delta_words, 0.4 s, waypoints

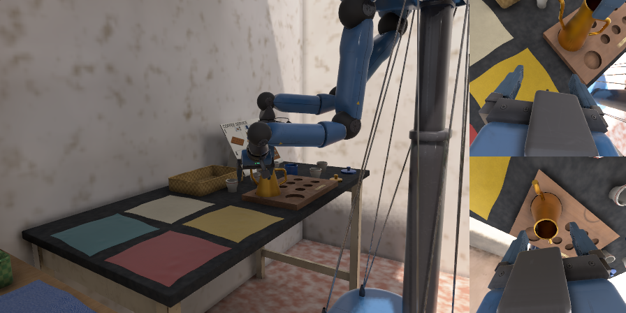R 123 284 1464, 0 100 0, -13 0 99, 86. L 58 309 1268, -6 74 67, 100 0 9, 94. Base. Camera 1255, -1 18 98, 100 3 0

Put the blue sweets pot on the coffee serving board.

R right 58 up 10 away 132 cw 15 open 3 L right 0 B500500500
